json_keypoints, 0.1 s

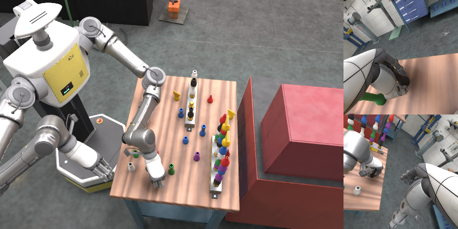R 511 -300 263, 0 0 -100, 100 0 0, 104, tips 9 -10 133, 25 112 135, 7 113 135, -11 113 131. L 674 -174 25, 0 0 -100, -84 55 0, 23, tips 15 -30 134, 26 -70 135, 6 -68 135, -11 -44 67. Base. Camera 943 -506 1196, -26 48 -83, 88 48 0
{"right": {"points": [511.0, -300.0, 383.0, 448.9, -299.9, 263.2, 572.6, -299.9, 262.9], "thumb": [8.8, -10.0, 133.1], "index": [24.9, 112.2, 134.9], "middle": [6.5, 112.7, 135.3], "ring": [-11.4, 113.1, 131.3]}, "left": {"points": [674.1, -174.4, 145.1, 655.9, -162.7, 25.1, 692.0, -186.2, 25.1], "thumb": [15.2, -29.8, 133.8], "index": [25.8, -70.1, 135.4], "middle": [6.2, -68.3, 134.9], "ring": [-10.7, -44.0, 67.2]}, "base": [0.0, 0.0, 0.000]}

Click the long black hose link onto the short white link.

{"right": {"points": [510.9, -299.9, 383.2, 448.7, -299.8, 263.4, 572.4, -299.8, 263.0]}, "left": {"points": [672.6, -162.4, 176.9, 660.3, -154.6, 57.0, 684.3, -169.9, 56.9], "thumb": [16.7, -43.5, 130.7], "index": [24.8, -63.1, 133.6], "middle": [6.1, -62.2, 132.8], "ring": [-10.7, -44.0, 64.2]}}
